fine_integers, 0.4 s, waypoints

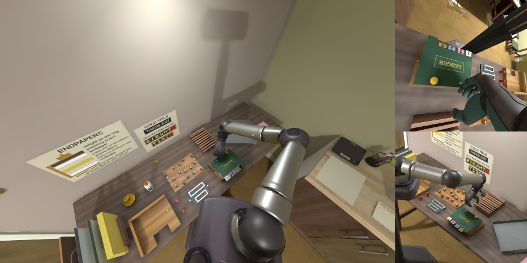R 522 136 138, 32 29 -90, -87 -29 -40, 38, tips 15 20 125, 21 73 126, 4 73 126, -13 73 122, -28 76 110. Base. Camera 16 171 974, 60 14 -79, 22 -97 0
52210,13581,13790,-22229,15383,-1429,3771,1484,2017,12465,2118,7280,12560,371,7296,12563,-1272,7317,12181,-2777,7578,10955,0,0,0

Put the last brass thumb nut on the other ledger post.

50036,20297,15004,-22349,6208,-1088,3781,1498,2027,12467,2126,7259,12553,372,7309,12523,-1267,7280,12174,-2728,7509,10954,2,7,0
